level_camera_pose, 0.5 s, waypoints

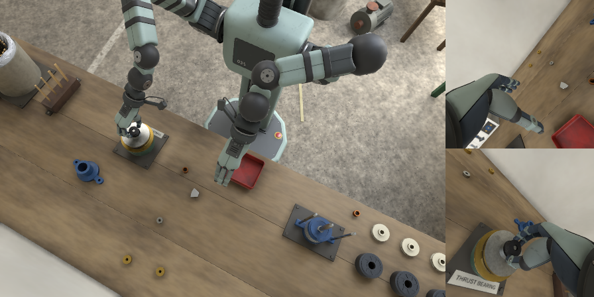R -272 877 425, 1 100 0, -68 0 -73, 29, tips 12 18 104, 21 60 106, 5 60 105, -9 34 56. L 33 750 262, 0 100 0, 47 0 88, 81, tips 13 10 103, 18 -89 104, 3 -89 105, -11 -90 102. Base. Camera 994, 3 92 38, 100 -3 0
R432719356501600500432500427029t500500500i500500500m500500500r500500500 L508687315500600500547500588081t500500500i500500500m500500500r500500500 B500500500

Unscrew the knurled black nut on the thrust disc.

R432719356500600499433500426000t506542479i496474490m500477489r500500497
